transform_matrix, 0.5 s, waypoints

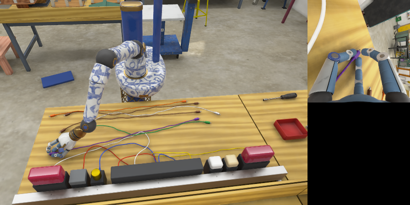R 559 -458 21, 16 -81 -57, -80 -44 40, 16, tips 0 -15 147, 14 8 147, -14 8 147. Base. Camera 1170 -39 962, -69 10 -72, 12 99 2
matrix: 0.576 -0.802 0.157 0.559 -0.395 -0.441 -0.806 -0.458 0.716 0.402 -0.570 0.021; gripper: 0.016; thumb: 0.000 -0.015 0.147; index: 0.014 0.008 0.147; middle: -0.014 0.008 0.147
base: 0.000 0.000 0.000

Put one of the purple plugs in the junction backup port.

matrix: 0.575 -0.803 0.159 0.558 -0.393 -0.441 -0.807 -0.460 0.718 0.401 -0.569 0.011; gripper: 0.000; thumb: 0.000 -0.009 0.144; index: 0.005 0.003 0.143; middle: -0.007 0.002 0.142
